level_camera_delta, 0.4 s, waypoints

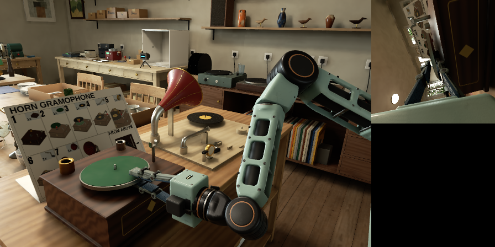R -107 345 571, -81 6 59, 5 100 -4, 17. Base. Camera 1291, 1 33 94, 100 -2 0

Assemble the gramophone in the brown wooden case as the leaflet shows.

R514499490490500486509 B500500500
